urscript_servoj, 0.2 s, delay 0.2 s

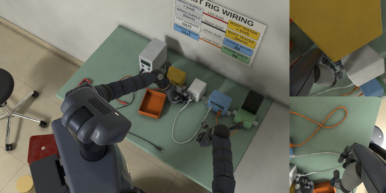R joints 65 9 -90 69 -96 60 -32, 524 115 150, -3 86 -51, -7 -51 -86, 11, tips 18 29 106, 17 66 107, 6 43 74, -10 41 66, -21 39 60. L joints 13 31 -8 60 77 -52 102, 578 341 42, 69 -70 -16, 6 -16 98, 1, tips 14 -40 123, 23 -57 125, 1 -55 124, -10 -43 56, -22 -42 51. Torso joints 869. Base. Camera 72 -418 1569, 17 48 -86, 93 -38 -3
servoj([1.1388, 0.1566, -1.5743, 1.2058, -1.6801, 1.0556, -0.5537]) # right
rq_move(227) # right
set_thumb([0.018, 0.029, 0.106]) # right
set_index([0.017, 0.066, 0.107]) # right
set_middle([0.006, 0.043, 0.074]) # right
set_ring([-0.010, 0.041, 0.066]) # right
set_little([-0.021, 0.039, 0.060]) # right
servoj([0.2280, 0.5433, -0.1397, 1.0502, 1.3438, -0.9040, 1.7792]) # left
rq_move(252) # left
set_thumb([0.014, -0.040, 0.123]) # left
set_index([0.023, -0.057, 0.125]) # left
set_middle([0.001, -0.055, 0.124]) # left
set_ring([-0.010, -0.043, 0.056]) # left
set_little([-0.022, -0.042, 0.051]) # left
set_torso([0.869])
set_base([0.000, 0.000, 0.0000])

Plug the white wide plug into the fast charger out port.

servoj([1.1374, 0.1440, -1.5718, 1.1795, -1.6723, 1.0589, -0.5693]) # right
rq_move(226) # right
set_thumb([0.018, 0.028, 0.107]) # right
set_ring([-0.010, 0.041, 0.065]) # right
set_little([-0.021, 0.039, 0.059]) # right
servoj([0.2836, 0.5314, -0.1400, 0.9704, 1.3565, -0.9090, 1.7315]) # left
rq_move(255) # left
set_thumb([0.020, -0.073, 0.105]) # left
set_index([0.020, -0.040, 0.117]) # left
set_middle([0.005, -0.040, 0.115]) # left
set_ring([-0.010, -0.043, 0.055]) # left
set_base([0.000, 0.000, -0.0003])
